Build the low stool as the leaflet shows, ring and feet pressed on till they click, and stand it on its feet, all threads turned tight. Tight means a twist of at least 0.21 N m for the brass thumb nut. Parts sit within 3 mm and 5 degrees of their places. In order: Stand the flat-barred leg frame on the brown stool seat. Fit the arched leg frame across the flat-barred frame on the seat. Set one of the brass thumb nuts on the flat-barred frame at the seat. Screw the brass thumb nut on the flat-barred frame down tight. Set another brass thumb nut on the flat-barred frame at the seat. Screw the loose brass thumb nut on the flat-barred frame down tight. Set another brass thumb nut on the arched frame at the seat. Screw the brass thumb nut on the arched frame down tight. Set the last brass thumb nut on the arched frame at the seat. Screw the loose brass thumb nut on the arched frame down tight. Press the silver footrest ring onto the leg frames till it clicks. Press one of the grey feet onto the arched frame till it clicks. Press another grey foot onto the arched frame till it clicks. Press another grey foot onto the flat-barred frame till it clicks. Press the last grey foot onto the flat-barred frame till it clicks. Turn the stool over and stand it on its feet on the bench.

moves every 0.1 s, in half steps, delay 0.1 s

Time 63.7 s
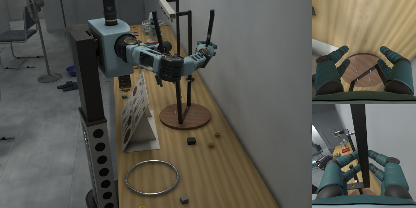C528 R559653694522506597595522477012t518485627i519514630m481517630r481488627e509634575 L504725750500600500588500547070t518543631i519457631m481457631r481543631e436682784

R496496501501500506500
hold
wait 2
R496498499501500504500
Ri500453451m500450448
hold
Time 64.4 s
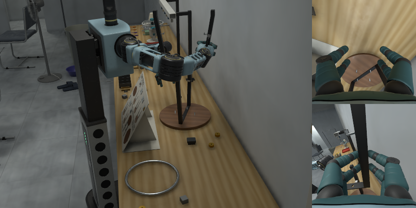C528 R559653694522507597595524477012t518485627i519514630m481516630r481488627e509634576 L504725750500600500588500547070t518543631i519457631m481457631r481543631e436682784

R496496497501500504500
hold
Rt501532481m500450447r500544456
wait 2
R496520497504500503500
R495544493506502503500
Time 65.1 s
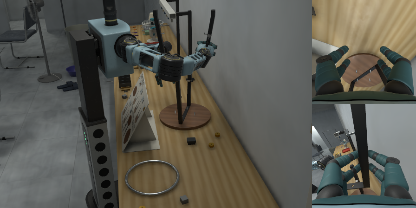C528 R559653693522507597594524477012t519485627i519514630m481516630r481488627e509634575 L504725750500600500588500547070t518543631i519457631m481457631r481543631e436682784

R494574487508504503500i500453450m500450446r499545457
R496592485510504503500
R496606487508504503500
R495612491
R495616495504502503500
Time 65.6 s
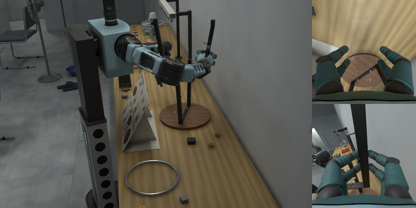C528 R559667691523502597594525477012t519485627i519514630m481516630r481488627e509639576 L504725749500600500588500547070t518543631i519457631m481457631r481543631e436682784

R494618499e526540532
R494620501t500531482i500453449m500451445
R496620501
R496620501
R496616499r499544458
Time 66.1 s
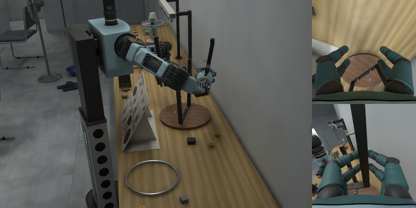C528 R559691691524501597594524477012t518485628i519513630m481516630r481488627e514648582 L504725750500600500588500547070t518543631i519457631m481457631r481543631e436681784

R496608499
R496600499
R496588501
R496580501
R496568501
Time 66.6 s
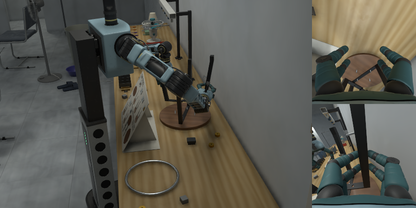C528 R559711691524501597594524477012t518485628i519513630m481516630r481488627e517659591 L504725750500600500588500547070t518543631i519457631m481457631r481543631e436681784

R496556499
R496536499t501532483i499453448m500451444r499544459
hold
hold
hold
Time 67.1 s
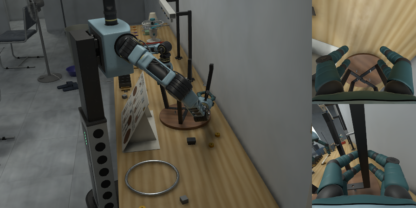C528 R559724691524501597594524477012t518484628i519513629m481516630r481488627e517665596 L504725750500600500588500547070t518543631i519457631m481457631r481543631e436681784

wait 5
R498496500t501533481i499454448m499451443r499545459
hold
hold
R499506504505498505500i499454448m499452442r499545460
R499514506507498505500e508514527
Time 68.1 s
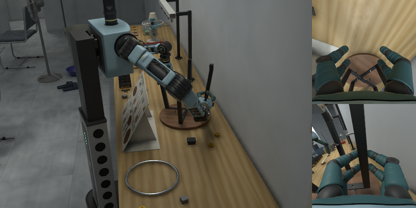C528 R559724691524501597594524477012t518484629i519512629m481516630r481487628e517665596 L504725750500600500588500547070t518543631i519457631m481457631r481543631e436681784

R497516506507498505500
hold
hold
hold
hold
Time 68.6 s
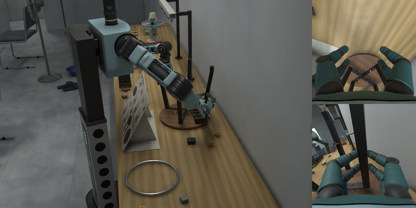C528 R559726692523499597594526478012t518484629i519512629m481515629r481487628e518667600 L504725750500600500588500547070t518543631i519457631m481457631r481543631e436681784

hold
hold
R498496500502496502500
R496496497502494502500
hold
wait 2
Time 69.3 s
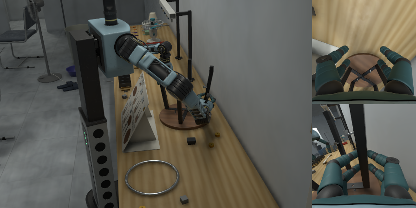C528 R559726691521498598595525480012t518483629i519512629m481515629r481487628e518667600 L504725750500600500588500547070t518543631i519457631m481457631r481543631e436681784

hold
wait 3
R498500500
R498502500502498502500
R498506500
R498508500
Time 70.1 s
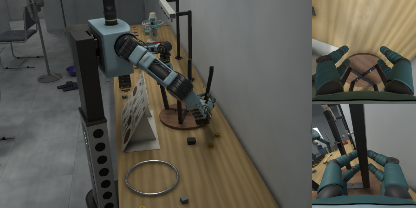C528 R559727691520498598595525481012t518483629i519512629m481515629r481487628e518667600 L504725750500600500588500547070t518543631i519457631m481457631r481543631e436681784

R498510502
R498512500
R496512499
R496512499
R496512501t501533481i499455447m499453440r499546460
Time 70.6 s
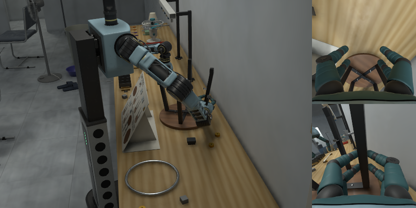C528 R559729691519498598595525482012t518483629i519512629m481515629r481486628e518669602 L504725750500600500588500547070t518543631i519457631m481457631r481543631e436681784

R498512502i499455447m499453441r499546460
R498512500
R498512500
R498508500
hold
